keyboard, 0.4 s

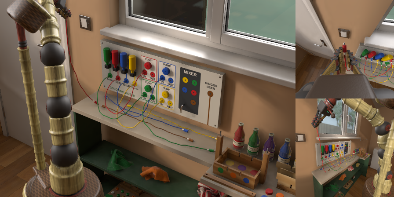R -440 778 2270, 22 68 70, 95 0 -30, 13. Base. Camera 1346, 0 50 87, 100 0 0

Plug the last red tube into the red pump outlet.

> d8 r44 s29 i3 e8 l1 x2
